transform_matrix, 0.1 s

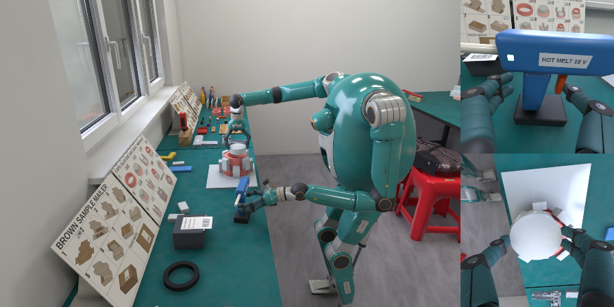R 519 -216 179, 1 -1 -100, 100 -4 1, 80, tips 0 -52 146, 12 45 147, -12 46 147. L 508 179 86, 94 -21 -27, -21 -98 0, 77, tips 0 48 146, 12 -46 147, -12 -47 147. Base. Camera 541 1273 761, 1 -92 -39, -100 1 -4
right matrix: 0.041 0.999 0.008 0.519 0.999 -0.040 -0.008 -0.216 -0.008 0.008 -1.000 0.179; gripper: 0.080; thumb: 0.000 -0.052 0.146; index: 0.012 0.045 0.147; middle: -0.012 0.046 0.147
left matrix: 0.262 -0.214 0.941 0.508 -0.057 -0.977 -0.206 0.179 0.963 0.000 -0.268 0.086; gripper: 0.077; thumb: 0.000 0.048 0.146; index: 0.012 -0.046 0.147; middle: -0.012 -0.047 0.147
base: 0.000 0.000 0.000

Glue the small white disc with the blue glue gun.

right matrix: 0.004 1.000 0.006 0.530 1.000 -0.004 -0.013 -0.246 -0.013 0.006 -1.000 0.179; gripper: 0.065; thumb: 0.000 -0.042 0.146; index: 0.012 0.036 0.147; middle: -0.012 0.037 0.147
left matrix: 0.262 -0.212 0.941 0.508 -0.057 -0.977 -0.205 0.180 0.963 0.000 -0.268 0.086; gripper: 0.075; thumb: 0.000 0.046 0.146; index: 0.012 -0.047 0.147; middle: -0.012 -0.048 0.147
